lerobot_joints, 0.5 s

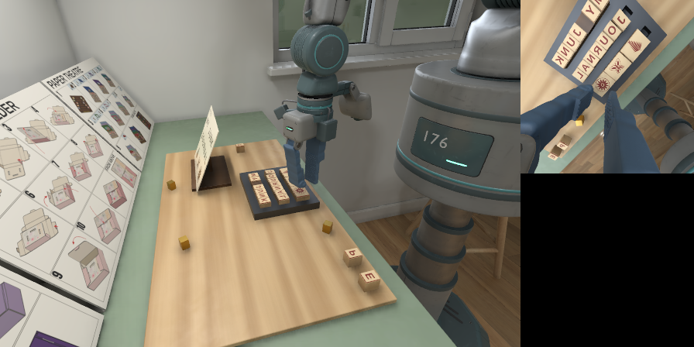R joints 18 44 127 -2 9 -111, 423 -129 74, 0 -1 -100, -100 -7 0, 24. Torso joints 299. Base. Camera 768 242 381, -44 -74 -51, -84 53 -4
{"j1.pos": 18.0, "j2.pos": 44.4, "j3.pos": 126.6, "j4.pos": -1.7, "j5.pos": 8.6, "j6.pos": -110.5, "grip.pos": 27, "t1.pos": 299.4, "forward.pos": 0.0, "left.pos": 0.0, "turn_left.pos": 0.0}

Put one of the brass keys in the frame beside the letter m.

{"j1.pos": 7.3, "j2.pos": 46.2, "j3.pos": 124.8, "j4.pos": 2.2, "j5.pos": 8.7, "j6.pos": -122.9, "grip.pos": 27, "t1.pos": 299.4, "forward.pos": 0.0, "left.pos": 0.0, "turn_left.pos": 0.0}
